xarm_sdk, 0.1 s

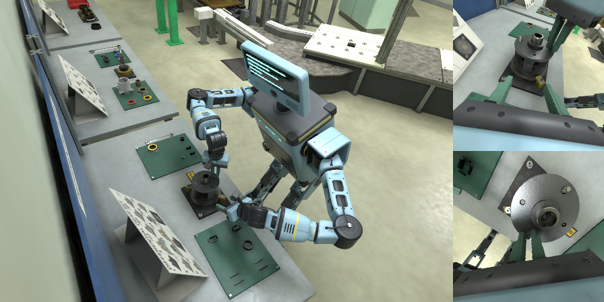R 448 2 133, 0 0 -100, 76 -65 0, 12. L 482 155 123, 12 -85 -51, -99 -14 0, 64. Base. Camera 900 770 1134, -40 -60 -69, -86 51 5
right.set_servo_cartesian([448.5, 2.4, 133.3, 179.9, -0.2, 49.8])
right.set_gripper_position(94)
left.set_servo_cartesian([482.3, 154.7, 122.8, -180.0, -59.3, -81.9])
left.set_gripper_position(496)
base.move(0.0, 0.0, 0.0)

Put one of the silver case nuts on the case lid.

right.set_servo_cartesian([448.1, 3.8, 132.3, 179.9, -0.2, 23.3])
right.set_gripper_position(0)
left.set_servo_cartesian([482.5, 154.8, 122.3, -180.0, -59.3, -81.8])
base.move(-0.2, -0.1, 0.0)
